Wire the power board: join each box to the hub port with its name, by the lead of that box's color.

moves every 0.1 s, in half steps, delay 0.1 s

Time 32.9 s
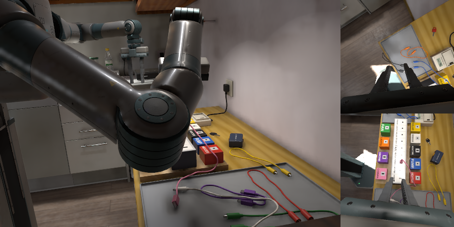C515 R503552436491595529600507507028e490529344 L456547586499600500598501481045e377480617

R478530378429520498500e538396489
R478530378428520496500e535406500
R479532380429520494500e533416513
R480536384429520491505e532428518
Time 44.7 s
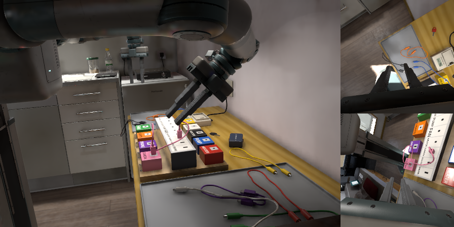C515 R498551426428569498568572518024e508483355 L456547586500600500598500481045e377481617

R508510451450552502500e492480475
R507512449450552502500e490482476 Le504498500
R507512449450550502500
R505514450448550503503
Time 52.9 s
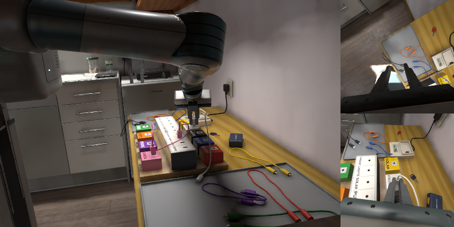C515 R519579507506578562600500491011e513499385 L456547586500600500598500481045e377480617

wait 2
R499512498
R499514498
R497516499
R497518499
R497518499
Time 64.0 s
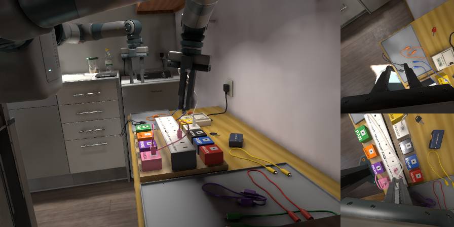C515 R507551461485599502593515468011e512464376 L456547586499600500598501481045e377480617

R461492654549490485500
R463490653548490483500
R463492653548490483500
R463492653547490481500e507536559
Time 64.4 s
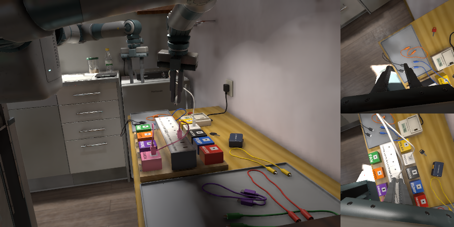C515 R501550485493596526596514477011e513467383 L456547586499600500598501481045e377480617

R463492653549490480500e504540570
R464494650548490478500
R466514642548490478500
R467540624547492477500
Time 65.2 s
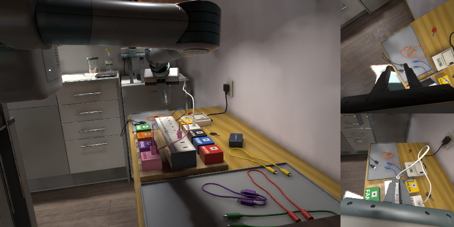C515 R492561524506574567600500491011e514491399 L456547586499600500598501481045e377480617

R497564499507500496500
R497534499
hold
hold
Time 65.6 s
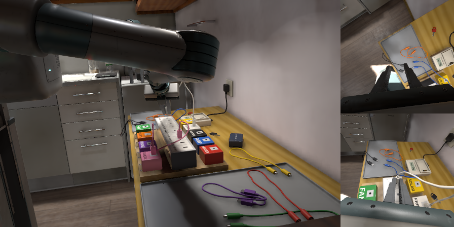C515 R492571525507571570600499491011e511506397 L456547586500600500598500481045e377480617

hold
hold
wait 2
R498504497502500499500
R496510498
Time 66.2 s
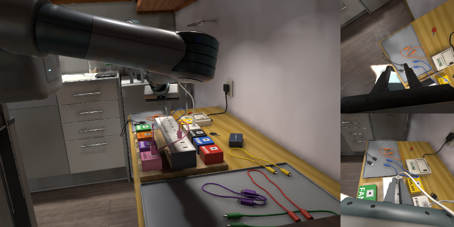C515 R492571524507571570600499491011e511507397 L456547586499600500598501481045e377480617

R496516498e497512499
R499516498503500501500e497512502
R499514498
R499514498
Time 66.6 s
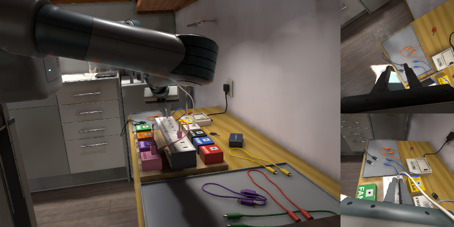C515 R492573525508570571600498491011e511509397 L456547586499600500598501481045e377480617

R498514497
hold
hold
R498510497
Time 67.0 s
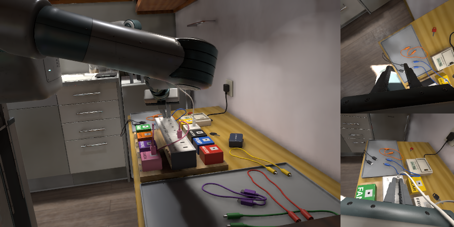C515 R492574525507569572600499491011e510511396 L456547586500600500598500481045e377480617

R498512497
R498514497
R498514497
R498516497
R498518497496500500500
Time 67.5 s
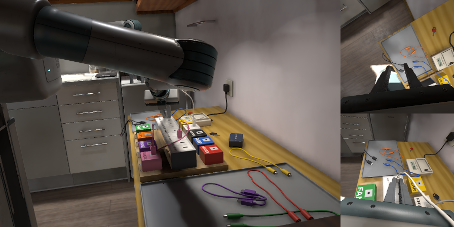C515 R492575525508568573600498491011e510511396 L456547586500600500598500481045e377480617

hold
hold
hold
hold
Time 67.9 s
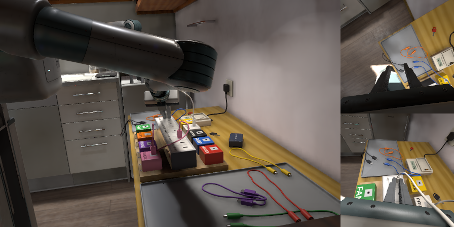C515 R492575525508568572600498491011e510512396 L456547586500600500598500481045e377480617

R498504497
R498498497
R498496497
hold
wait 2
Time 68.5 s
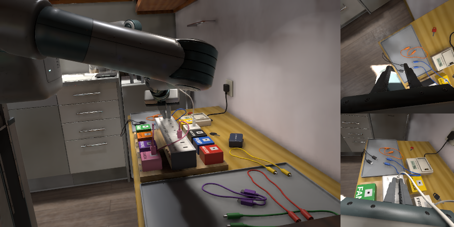C515 R492575525507569572600499491011e510511396 L456547586499600500598501481045e377480617

hold
R498496497500500500514
hold
hold
hold
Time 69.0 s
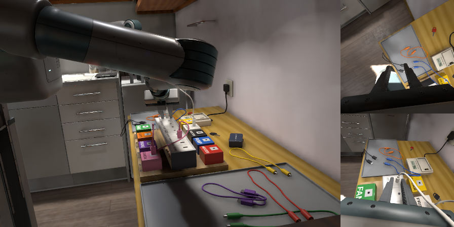C515 R492575525507569572600499491025e510511396 L456547586500600500598500481045e377480617

hold
hold
R496478481
R495456464
R493434446
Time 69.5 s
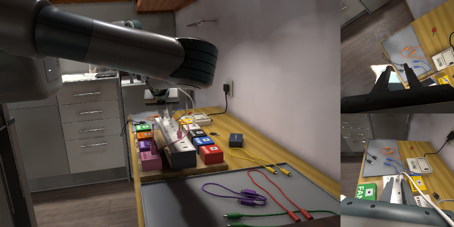C515 R492574524507570572600499491025e510510396 L456547586499600500598501481045e377480617

R493424437497500499500e514436450
R492410440495500499500e517414457
R493396449492498498500e517390474
R495380464486498497500e515366498
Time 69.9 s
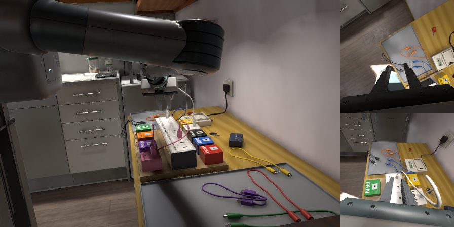C515 R491561514508570571600498491025e512502388 L456547586499600500598501481045e377480617

R497372476481498495500e511338519 Le503498501
R515374470470496492500e500316528
R536392455461494489500
R560434429453492488500
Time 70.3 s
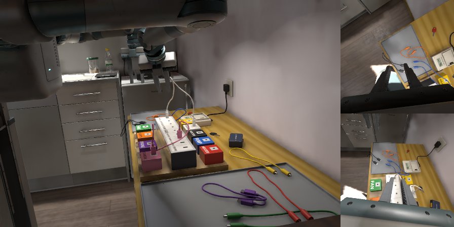C515 R492542510509578562600494493025e514478389 L456547586499600500598501481045e377480617

R582478407451492488500
R593514391449492489500
R600530387450492490500
R600538387450492490500e493472497
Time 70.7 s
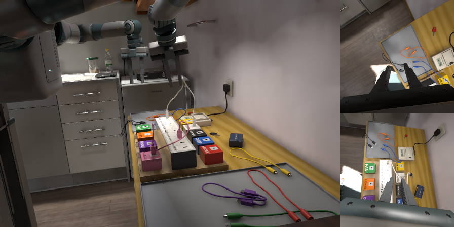C515 R505538496513591540599486500025e512457388 L456547586500600500598500481045e377480617

R600540387450492490500e496480500
R600540387450492490500e497486507
R602538386451492492500e499494510
R600540387449492493500e501500521
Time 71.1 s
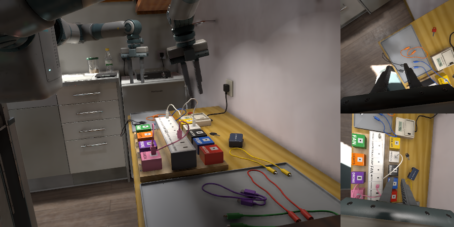C515 R522545478516598514598482509025e511454387 L456547586499600500598501481045e377480617

R600540387449492493500e502504527
R600540387449490493500e503510533
R600538387450490495500
R600538387450492495500
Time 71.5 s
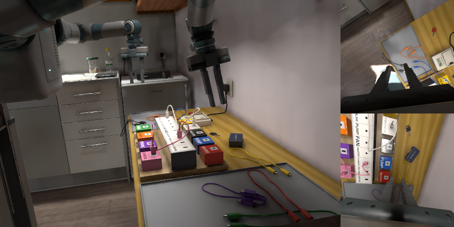C515 R538552460519597488597483519025e511454389 L456547586500600500598500481045e377480617

R599538389450492495500
R598542390450492495500e507540551
R597546393451492497506e509556550
R589562403451492497500e512590551
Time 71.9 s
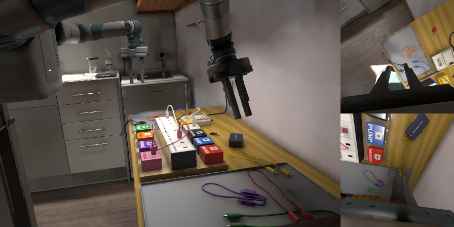C515 R555558443522590463595488528025e512458395 L456547586500600500598501481045e377480617

R579580413452492498509e511622549
R558604433455492499500e507650554 Le504500500
R540616453460494499506e495650566
R520612474468496498500
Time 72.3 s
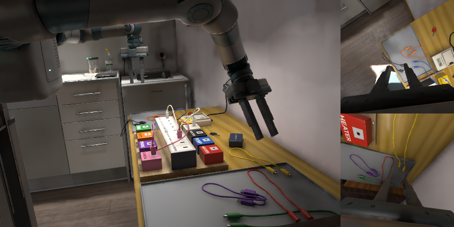C515 R567571429523578442594497533046e514474402 L456547586500600500598500481045e377480617

R507596489477496497500
R501562497e488578538
hold
R499512498
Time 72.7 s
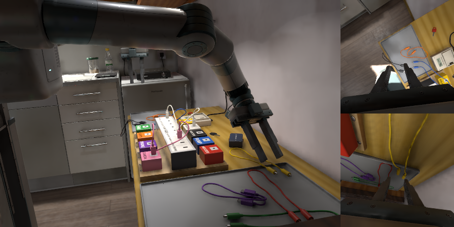C515 R569586427524570433594501535046e512492411 L456547586500600500598500481045e377480617

hold
hold
hold
R497514499499500498473
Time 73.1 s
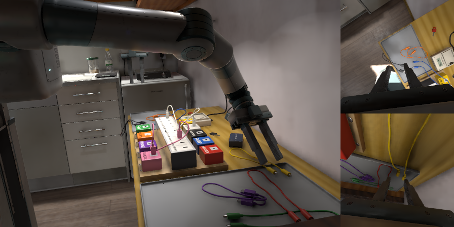C515 R569587427525570433594500535046e512495411 L456547586499600500598501481045e377480617

R499528498
R498538497
R499536498
R499524498
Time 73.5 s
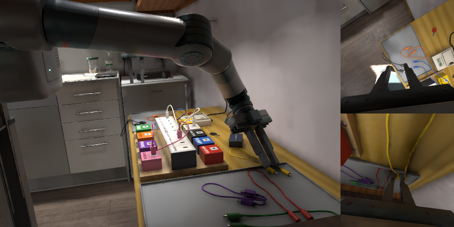C515 R569591427525570433594500535019e511498412 L456547586499600500598501481045e377480617

hold
hold
hold
R496500498500500500481
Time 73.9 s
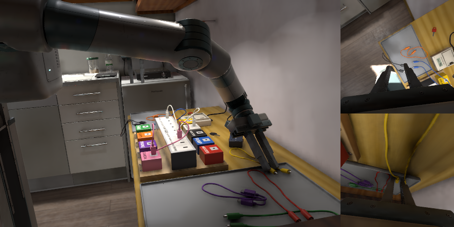C515 R569593427526570433594500535019e510500413 L456547586500600500598501481045e377480617

hold
hold
hold
hold
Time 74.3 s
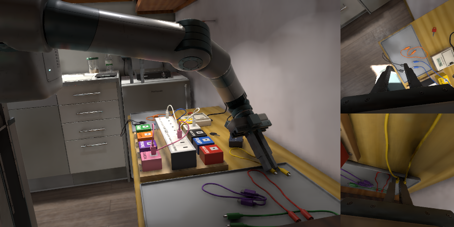C515 R569593427526569433593500535011e510501413 L456547586500600500598501481045e377480617

hold
R499470498504500502500
R499438498505500504500
R501398497511498507500e520416460
R496378500517498513500
R485366509525498518500
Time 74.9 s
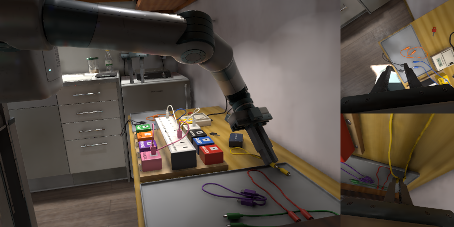C515 R569586427525572435593500536011e512494410 L456547586499600500598501481045e377480617

R470370525530498524500
R447392552535496528500
R423418578542494531500e501442455
R403446600545494532500e499464468
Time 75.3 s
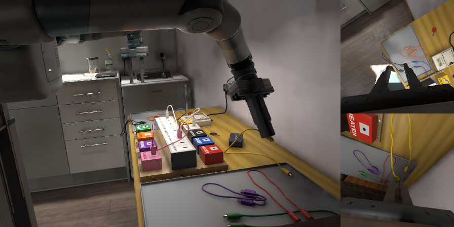C515 R566566431517583447592505538011e514478398 L456547586499600500598501481045e377480617

R392462609547494532500e501482474
R388472613547492532500e501500478
R388476613547492532500e500510477
R387478614549492531500e501520478
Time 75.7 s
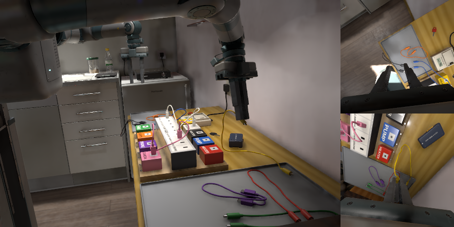C515 R550559448504595469589511544011e514473393 L456547586499600500598501481045e377480617

R388478616549492531500e500526481
R386478617551492530500
R386478617550492529500
R386478617550494529500
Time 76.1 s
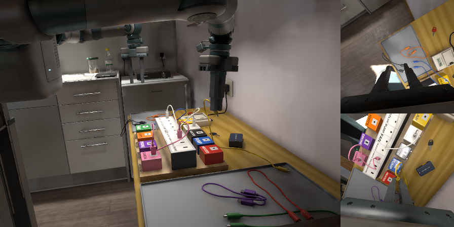C515 R532555466489599495585512551011e514475389 L456547586499600500598501481045e377480617

R386478617551494528500e501554497
R386478617551494528500
R388480616553492526500
R392494611555492525500
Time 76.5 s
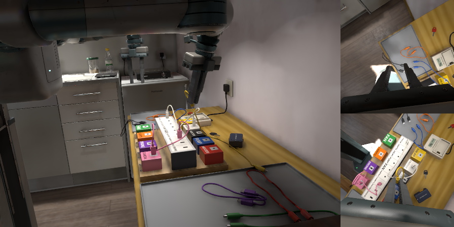C515 R512552487472593523581510558011e514485388 L456547586500600500598500481045e377481617

R400518602555494525500
R426560575548496522500e480628493
R456594543539496519500e472632484
R481606518528498511500e471614487
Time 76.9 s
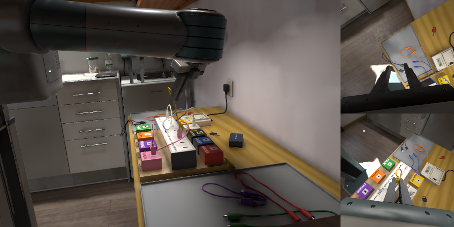C515 R499554502460581544578504563011e513499387 L456547586500600500598500481045e377481617

R491596505517500506500e474590488
R497564499508500502500e484554496
R496532498503500501500e491526501
Re498508504
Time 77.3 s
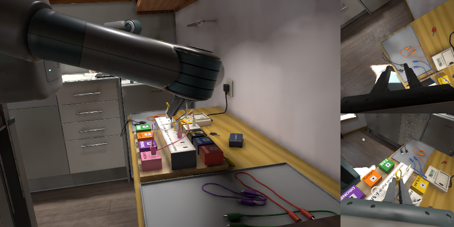C515 R496569504455572553577500564011e509514385 L456547586499600500598501481045e377480617

R499502498
hold
hold
R498504497
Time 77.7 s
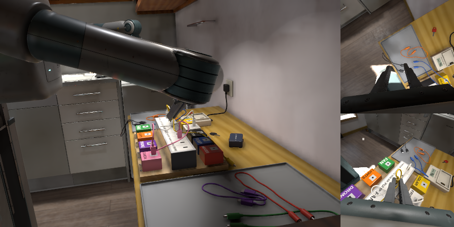C515 R496571504455572553577500564011e508515385 L456547586499600500598501481045e377480617

R498508497
R503508498
R510504501503500501500
R515500502
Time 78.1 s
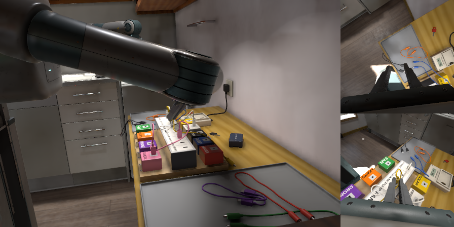C515 R496572504455572553577500564011e508516385 L456547586499600500598501481045e377480617

R518498503
R520498502
R517498501
R506498499
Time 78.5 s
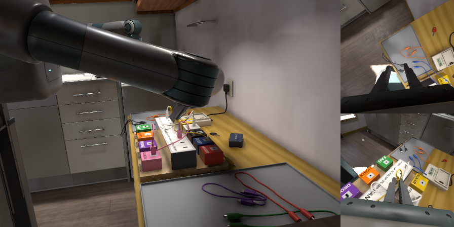C515 R499572505455571554577500564011e508517386 L456547586499600500598501481045e377480617

R493498497
R484496496
R480496493
R480498493
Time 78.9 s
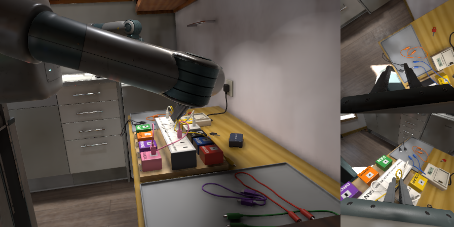C515 R500572505455571554577500564011e508517386 L456547586499600500598501481045e377480617

R480498493
R484498496
hold
hold
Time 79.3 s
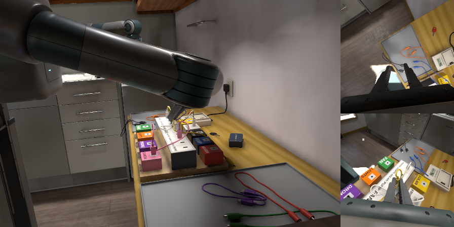C515 R497572504455571554577500564011e508517385 L456547586499600500598501481045e377480617

hold
hold
R499504498
R499510498
R499516498
